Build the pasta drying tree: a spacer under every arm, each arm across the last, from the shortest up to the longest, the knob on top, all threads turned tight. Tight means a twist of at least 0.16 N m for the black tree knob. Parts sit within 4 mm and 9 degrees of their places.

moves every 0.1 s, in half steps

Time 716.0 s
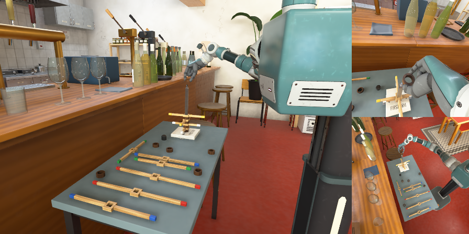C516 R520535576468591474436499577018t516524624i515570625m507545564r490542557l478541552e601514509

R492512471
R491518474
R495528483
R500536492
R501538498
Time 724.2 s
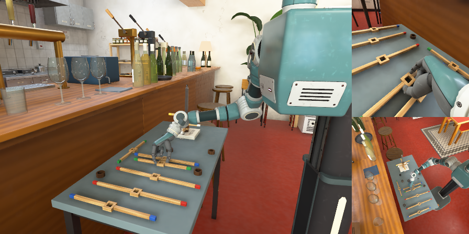C516 R484617474506591458401499484021t515522624i515572625m507544569r490540561l479540555e584555489

R504442505500504500500t501514497i502486497m500500497r500501497l500500498
R508416514500508500500t501509498i501491498m500500497l500500498
R513398534500518500500t502507499i501493499m500500497r500501498l500501498
R521392552500528500500m500501498r500501499l500501499
R524394566500534500500t501510498i501491498
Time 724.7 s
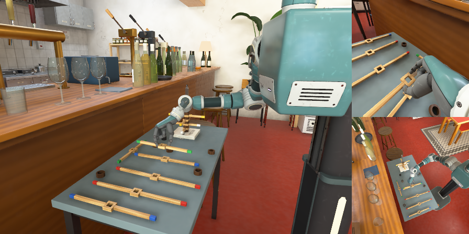C516 R486595482500591459400498498022t515521624i515572626m507544564r490541557l479540552e592544497

R526398574500536500500t501511498i501489498r499501499l500501499
R527402576500538500500t501513497i501487497m500501499e548464508
R528404577500540500500t501515497i501486497r500501499e543478498
R530406579499542498500t501516497i502485497r500501499
R531406583499542498500t501517496i502484496
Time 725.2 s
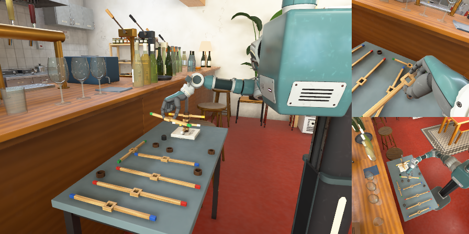C516 R493569503485591462406498534021t515522624i515572625m507545563r490542556l478541551e604535499

R532408585500544500500
R532410585500544500500i502483496
R534414586499546498500
R537418589501546498500
R540424593502548499500
